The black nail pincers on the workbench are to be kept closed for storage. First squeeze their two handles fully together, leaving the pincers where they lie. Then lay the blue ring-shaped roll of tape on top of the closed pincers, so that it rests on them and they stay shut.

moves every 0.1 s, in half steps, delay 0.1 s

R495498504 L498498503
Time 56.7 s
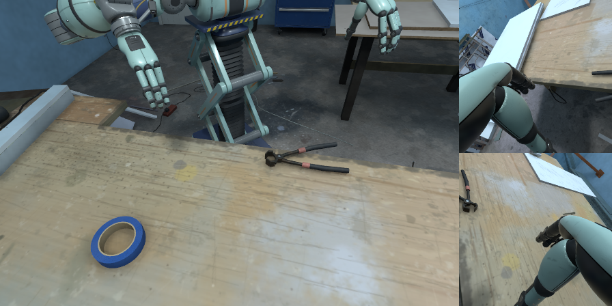C544 R449582394500600499549499413096t515488623i521606624m504606625r487607622e371560462 L587573424500600501450500587096t515512623i521394624m504394625r487393622e611558512

R493502492500500500500t500503501i500497501m500496500r500496500 L488504493500502500500
R485508473498502499500t500507501i500493501m500493500r500493500 L476510477500506500500
R475516447497504498500t500510501i500490501m500490500r500490500 L458522456500512500500
R467522424497504498500t500511500i500490500m500489500r500490500 L441532439500518500500
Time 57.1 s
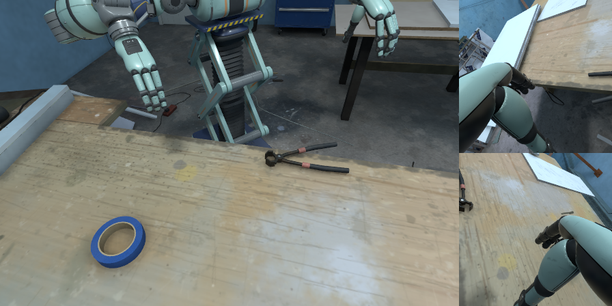C544 R448583389500600498549498413093t515493624i521600626m504601625r488601622e371559461 L584575421500600501452500588096t515512623i521394624m504394625r487393622e609559510

R463528410495504497500t500511500i500490500m500489500r500489500 L432540429500522500500
R461530407494506499500t500511500i500490500m500489500r500489500 L431544427498522499500
R460530408494506499500t500511500i500489500m500489500r500489500 L432544429497520501500
R462530409493506496500t500506500i500495500m500495500r500495500 L431548431497520501500
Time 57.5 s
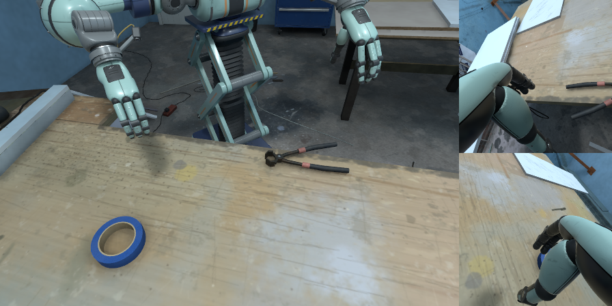C544 R441589369501600496545496411066t515507624i521587626m504587625r488587622e373549458 L570584405500600501466499594096t515512623i521394624m504394625r487393622e599561500

R463534410493506496500t500504500i500496500m500495500r500495500 L436552431498522499500e426510451
R463538410492506498500t500499500i500499500m500499500r500496500 L437556432498522499500
R467544412492506498500t500511499i500493499m500496499 L438558435497520501500
R468550418492506498500t500501500i500499500m500498500r500499500 L440568443497520501500e416504457
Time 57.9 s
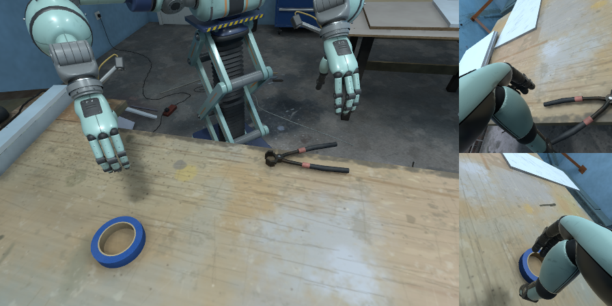C544 R433597349503600492542491410056t515511624i521582625m504582625r488581622e381537450 L557595390500600501481499598096t515512623i521394624m504394625r487393622e585564491

R471556429493506496500t500503500i500498500 L449572453498520499500e421494465
R476560441495506497500t500498500i500501500 L462572465498520499500e429492471
R485556462495504497500t500499500e569528447 L475562479497516501500e443498479
R495544484496504500500e560510458 L491544492497510501500e460502486
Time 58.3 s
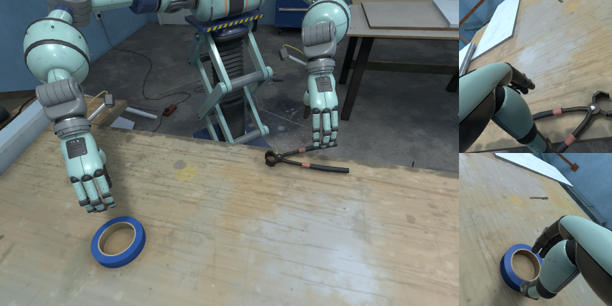C544 R428609333505599489538488408049t515515624i521579625m504580625r488580622e393540440 L547611380501600502496498600096t515512623i521394624m504394625r487393622e572563485

R498522499e546504471 L498522503e470506492
Re532508479 L501506507e472506493
R499496506498500499500
R498498508
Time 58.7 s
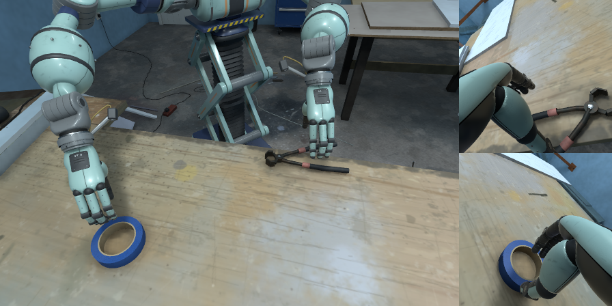C544 R428614331505599487537486408050t515514624i521579625m504580625r488580622e398540436 L546616378500600501499499600096t515512623i521394624m504394625r487393622e569563484

hold
hold
L499496511
R500494509
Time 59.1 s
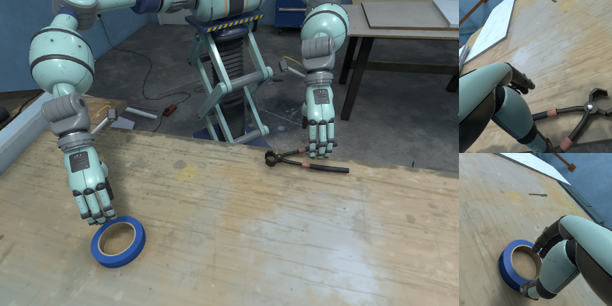C544 R428614331505599487537486408050t515514624i521579625m504580625r488580622e398540436 L546616378500600500499500600096t515512623i521394624m504394625r487393622e569563484

hold
hold
R499494506 L500496509
R499500506 L500502509
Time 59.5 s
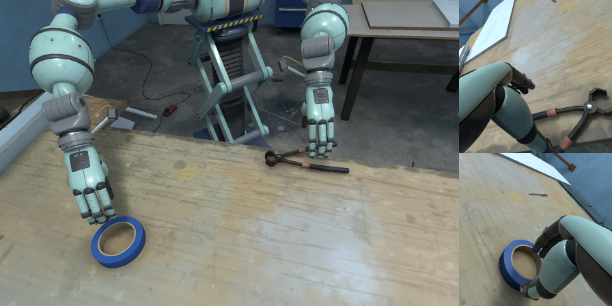C544 R428614332505599487537486408050t515514624i521579625m504580625r488580622e397540436 L546616379500600501499499600096t515512623i521394624m504394625r487393622e570563484

R499514506e523526483 L498516508e478524494
R499530506e523544483 L498532508e476542493
R499542506e522556485 L498542508e476552493
R500534504e521552487 L499536506e476546493
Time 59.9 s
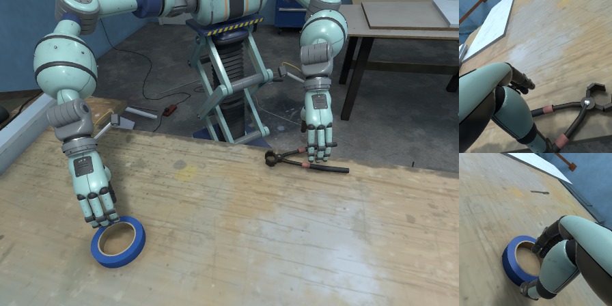C544 R428620332505599487537486408050t515514624i521579625m504580625r488580622e398543436 L546621379500600500499500600096t515512623i521394624m504394625r487393622e570567484

R499520506e521538487 L498522508e476532493
hold
hold
hold
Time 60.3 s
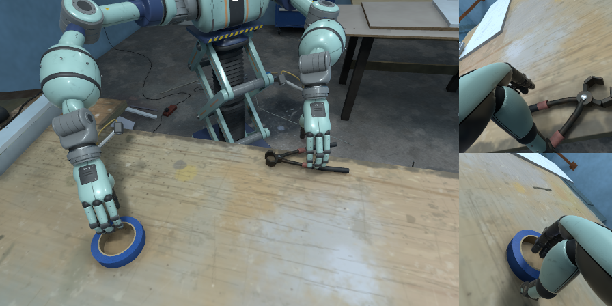C544 R428624332505599487537486408050t515514624i521579625m504580625r488580622e398549436 L546625379500600500499500600096t515512623i521394624m504394625r487393622e570573484

hold
hold
R512500502500512500500 L492504509
R525504500500524500500 L487512511500502500500
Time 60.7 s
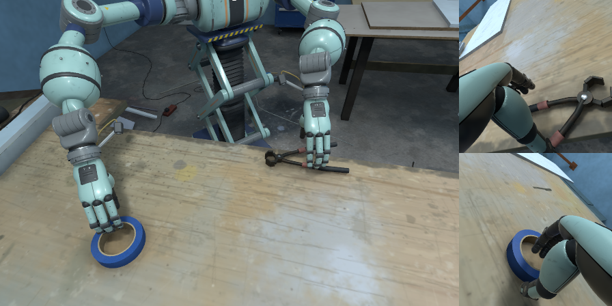C544 R428624332505599487536486408050t515514624i521579625m504580625r488580622e398549436 L546626379500600501499499600096t515512623i521394624m504394625r487393622e570573484

R531514499499532502500 L487522511
R522522498499534502500 L495526509
R511520501497522501500 L498522508
R502516504 L498514508
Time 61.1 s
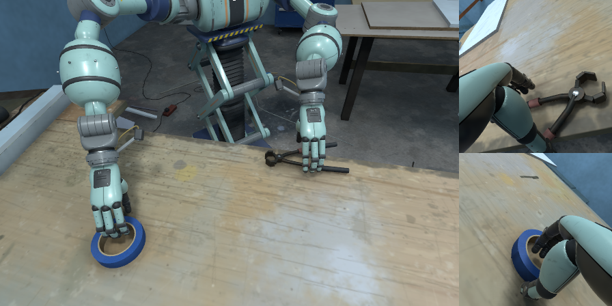C544 R433628330502599487515486402050t515514624i521579625m504580625r488580622e412540431 L544631379500600501500499600096t515512623i521394624m504394625r487393622e569575484

L495504509
hold
hold
hold
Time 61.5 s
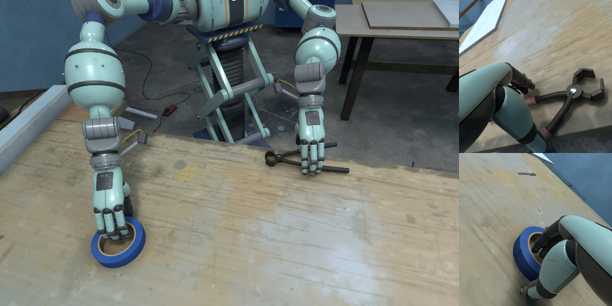C544 R432630330502599486513486402050t515514624i521579625m504580625r488580622e416539430 L544632380500600501500499600096t515512623i521394624m504394625r487393622e569576484

Rt500503500i500497500m500496500r500496500 Lt500497501i500503501m500503500r500504500
Rt500505500i500495500m500495500r500495500 Lt500496501i500505501m500505500r500505500
Rm500495500r500495500 Lt500495501m500505500r500505500
Rt500504500i500496500m500495500r500495500 Lt500496501i500505500m500505500r500505500
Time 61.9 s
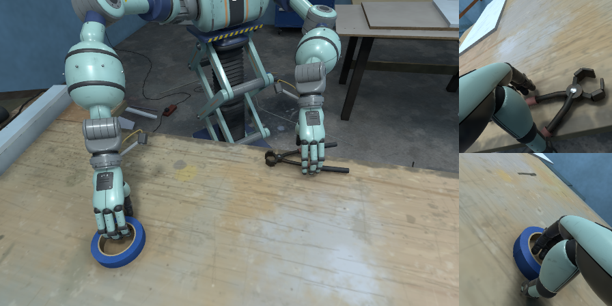C544 R432630330502599486513486402043t515517624i521576625m504576625r488576622e416539430 L544632379500600501500499600096t515509624i521399625m504397625r488397622e569576484

Rt500504500i500496500m500495500r500495500 Lt500494500i500505500m500505500r500505500
Ri500496500m500495500r500495500 Li500505500m500505500r500505500
Rt500504500i500496500m500495500r500495500 Lt500496500i500505500m500505500r500505500
Rt500504500i500496500m500495500r500495500 Lt500496500i500505500m500505500r500505500
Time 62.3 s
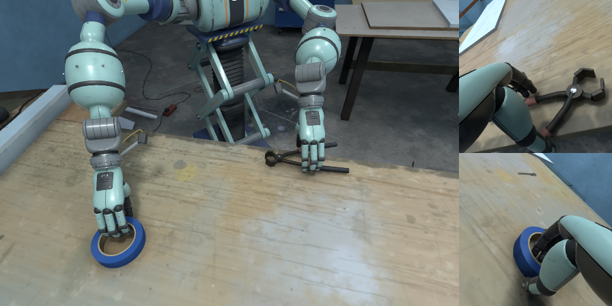C544 R432630330502599486513486402034t515522624i521571625m504570625r488570622e416539430 L544632379500600501500499600083t515502624i521405625m504403625r488403621e569576484

Rt500504500i500496500m500495500r500495500 Lt500495500i500505500m500505500r500501500
Rt500504500i500496500m500495500r500495500 Li500505500m500505500r500499500
Rt500504500i500496500m500495500r500495500 Lt500496500i500505500m500505500
Rt500504500i500496500m500495500r500495500 Lt500499500i500505500m499500500
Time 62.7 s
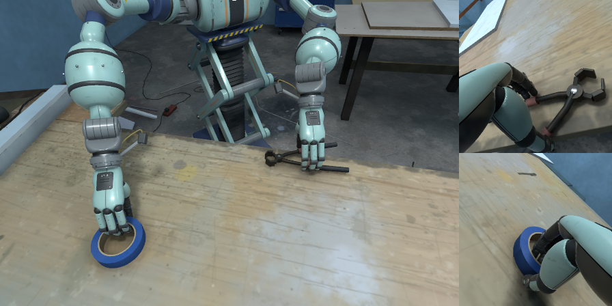C544 R432630330502599486513486402024t515526624i521566625m504564625r488564622e416539430 L544632379500600501500499600073t515498624i521411625m504408625r488404621e569576484

Rt500504500i500496500m500495500r500495500 Lt500501500i500505500m500499500
Rt500504500i500496500m500495500r500495500 Li500505500
Rt499500500i500501500m500495500r500495500 Lt500497500i500501500m500501500r500501500
Ri500501500m500495500r500500499 Lt500490500i500504500m500504500r500502500
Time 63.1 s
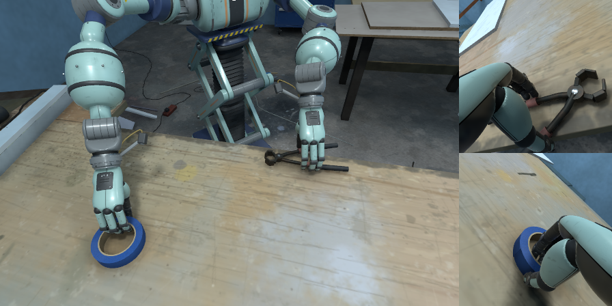C544 R432630330502599486513486402016t515529625i521563626m504557625r488559622e416539430 L544632379500600501500499600071t515498624i521416625m504408625r488404621e569576484

Rm500495500 Lt500483500i500507500m500505500r500503500
Rt500505499i500498500m500499499r500499499 Lt500483500i500509500m500505500r500503500
Rt501512497i500495498m500498498r500499500 Lt501485499i500513499m500507500r500503500
Rt501515496i500493498m500497498 Lt501489498i500514498m500509499r500503500
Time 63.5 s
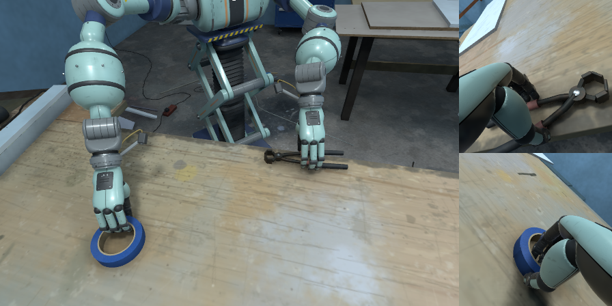C544 R432630330502599486513486402016t515528625i521563625m504555626r488558621e416539430 L544632380500600501500499600051t515483625i521421626m504414625r488407621e569576484

Rt500512497i500495498 Lt501490498i500514498m500509499r500503500
R502496505500500500500t500512497i500494499m500496498r500498499 Lt501488498i499515497m500508499r500503500
Lt501486498r500503500
Lr500503500
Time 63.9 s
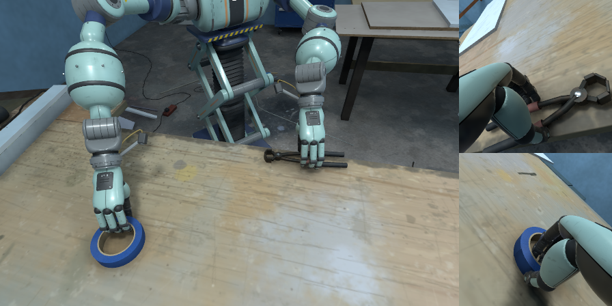C544 R432630330502599486513486402014t516530624i521563625m504555625r487558621e416539430 L544632379500600501500499600044t515483624i521426625m504421625r488411621e569576484

Lm500504500r500503500
R500486509t501518495i500491497m501495498 Lt501492499i500506499m500502500r500501500
R499464513t501520493i499490496m501494497r501498499 L498494508t501500500i501500500m500500499r500498500
R498442531t501521493i499489496m501493497 L500488509t500501500i500499500m500499500r500497500
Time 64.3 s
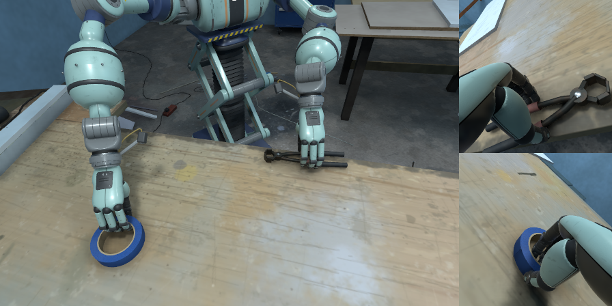C544 R432629331502599486513486402013t516531624i521562625m504555625r487559621e416539430 L544632379500600501500499600045t515483624i521426625m504421625r488413621e569576484

R497426558498496499500t501522492i499488496m500492496r500497499 L500478509i500499500m500499500r500497500
R493424581497488498500t501524492i500487496m500491496 L502462513t500501500i500499500m500498500r500498500
R491434596495478497500t501526490i500486495m500490495r500496499 L503446515t500503500i500494500m500497500r500496500
R493450602495470497500t502528489i500485495 L510430524t500507500i500491500m500493500r500494500
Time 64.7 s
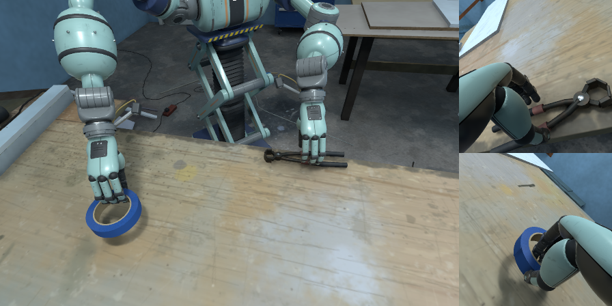C544 R431615343504599484519484403012t516531624i520562625m504555625r487559621e412523438 L545627380500600501499499600047t515484624i521425625m504419625r488410621e570575484

R497460595494466494500r501495498 L515420534t500510500i500488500m500491500r500491500
R501468583495464493500t501527489 L526418547500498500500t500511500i500488500m500489500r500491500e550468521
R504476574495464493500e385580557 L532424557500496500500t500512500i500489500m500489500r500492500e559466526
R508480567494462494500e407590546 L536432566t500512500i500489500m500489500r500493500
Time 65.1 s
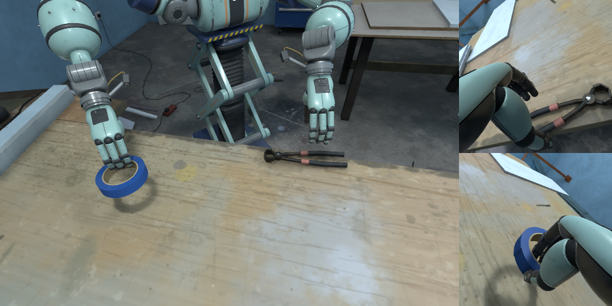C544 R431608361512598482540478411012t516532624i520561625m504555625r488558621e389521455 L549611387500600500499500600071t515495625i521410625m504408625r488399622e580568488

R514482561495462493500e430588534 L539440573500498500500t500511499i500491500m500489500r500495500
R520484555497462494500e451582521 L544446576500498500500t500510498i500490499m500491500
R525486549497460494500e468578507 L549452580502496501500t501507499i500493499
R534488545498460492500e481578494 L548460585
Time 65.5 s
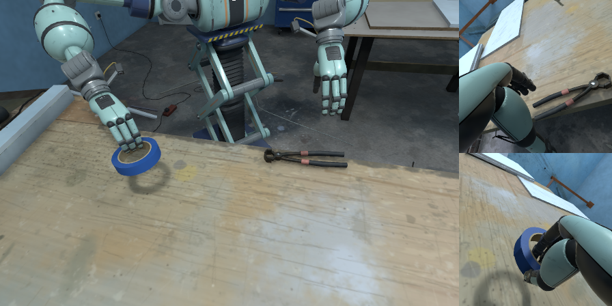C544 R436605373521596483561473426012t516532624i520561625m503555625r488558621e372536467 L558599402501600499496501600096t515509623i521397625m504395625r488393622e596561497

R545488539498460492500e491578479 L548462585502498501500t500502500
R561492535499462493500e506576462 L548464585502498501500
R582494530500464496500e516594447 L550470586502496501500
R596498525499470497500 L549476583
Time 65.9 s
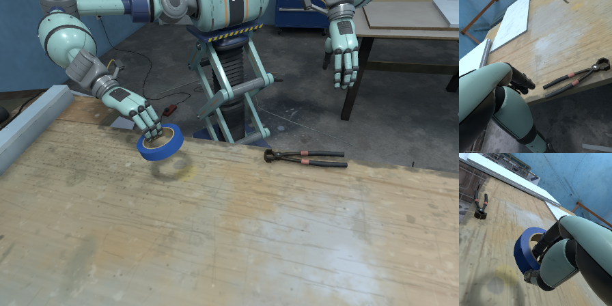C544 R448602380530595489578469446012t516532624i520561625m503555625r488558621e369548467 L568591419500600499494501600096t515512623i521394624m504394625r488393622e610558511

R601494513498482499500 L544476576502498501500
R603496505t499527489 L535482564502498501500
R608494499501500503500e584648421 L526488547
R615494501499504506500 L516492532
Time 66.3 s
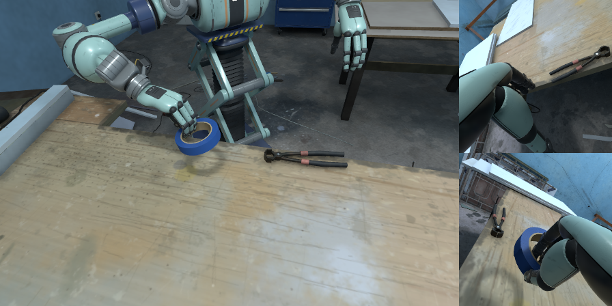C544 R470602382531595493584469455012t516532624i520561625m503555625r488558621e374569456 L577587434500600499492501600096t515512623i521394624m504394625r488393622e619558526

R616496502498508508500
R614496505498512508500
R613498507500514509500 L498498503
R612502509500514509500 L498498503
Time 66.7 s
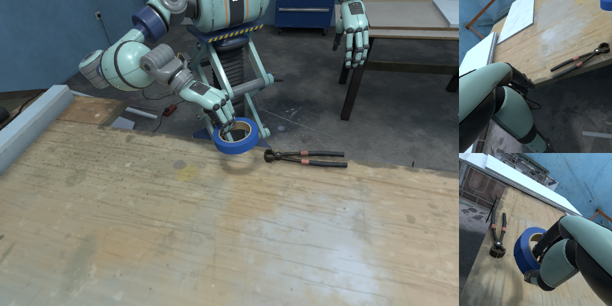C544 R494602382524597492582475449012t516532624i520561625m503555625r488558621e392587443 L578586436500600500492500600096t515512623i521394624m504394625r488393622e621557529

R612504509500514509500
R611506510501516507500
R611508515501516507500
R611512519501514507500
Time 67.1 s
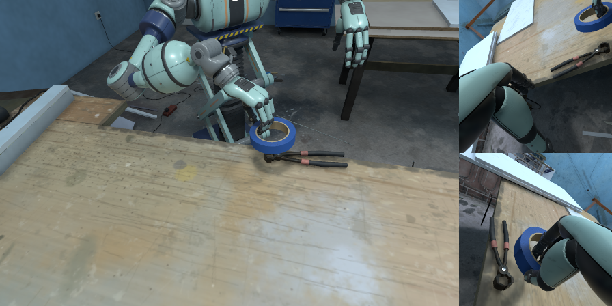C544 R518604383517598491578481440012t516532624i520561625m503555625r488558621e415592432 L579586436500600500492500600096t515512623i521394624m504394625r488393622e621557529

R609518523501512507500
R602526523501512507500
R588536523500508504500
R569540521499504502500
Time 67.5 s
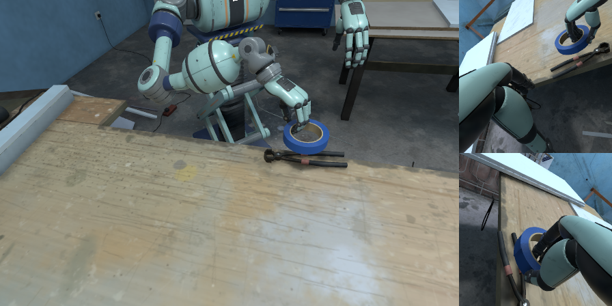C544 R540608387511599491573486433012t516532624i520561625m503555625r488558621e439595428 L579586436500600500492500600096t515512623i521394624m504394625r488393622e621557529

R539538515
R516528509
R502514504
hold
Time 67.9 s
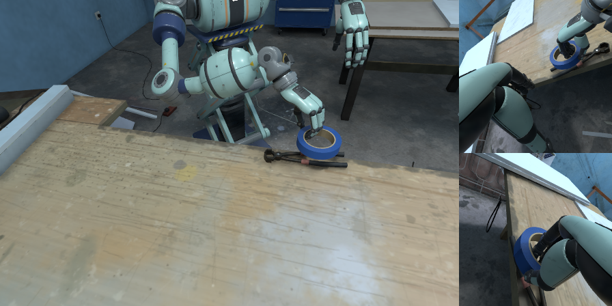C544 R548616389510599491572486432012t516532624i520561625m503555625r488558621e448598429 L578586436500600500492500600096t515512623i521394624m504394625r488393622e621557529

Rt498527490m501490495
hold
hold
hold
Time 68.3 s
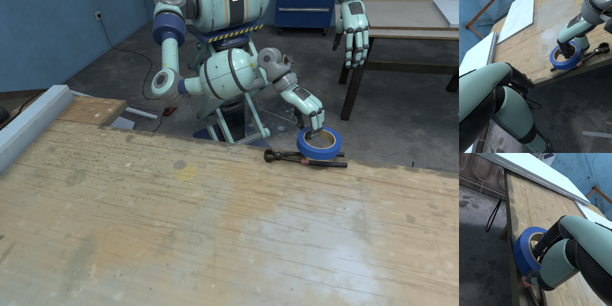C544 R548616389510599491572486432012t515531624i520561625m504555625r488558621e448598430 L579586436500600500492500600096t515512623i521394624m504394625r488393622e621557529

hold
L496498502
hold
R496496502
hold
R498498503
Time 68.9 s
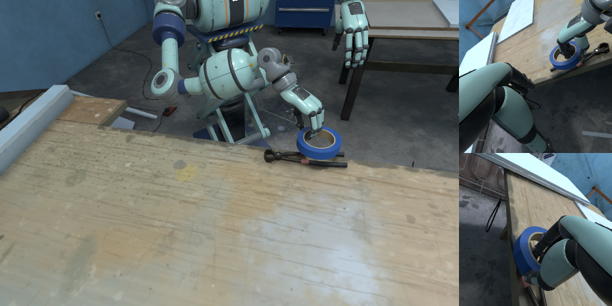C544 R547616389510599490572486432012t515531625i520561625m504555625r488558621e447598430 L578586436500600500492500600096t515512623i521394624m504394625r488393622e621557529

R502510501
R505526498
R506536497
R503538499
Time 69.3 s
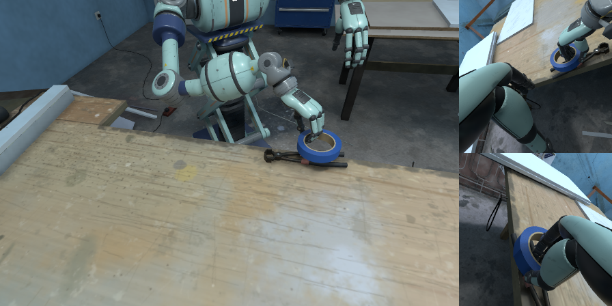C544 R548619388510599491572486432012t515531625i520560625m504555625r488558621e448600430 L578586436500600500492500600096t515512623i521394624m504394625r488393622e621557529

R502530501e511508504
R499520502
R499508502
hold
